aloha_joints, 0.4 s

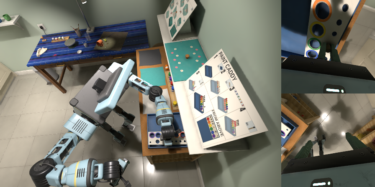R joints 7 131 37 105 126 -84 35, 469 -334 234, 0 0 -100, 0 -100 0, 110. L joints 121 -1 -78 55 81 -99 91, 608 -19 79, -1 0 -100, 57 -82 -1, 14. Torso joints 305. Base. Camera 672 -261 1127, -35 41 -84, 87 48 -12
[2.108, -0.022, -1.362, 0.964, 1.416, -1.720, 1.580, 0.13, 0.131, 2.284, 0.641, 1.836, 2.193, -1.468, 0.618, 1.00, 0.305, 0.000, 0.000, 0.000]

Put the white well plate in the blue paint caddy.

[2.099, -0.049, -1.367, 0.922, 1.401, -1.702, 1.584, 0.00, 0.130, 2.284, 0.641, 1.836, 2.193, -1.467, 0.618, 1.00, 0.305, 0.000, 0.000, 0.000]
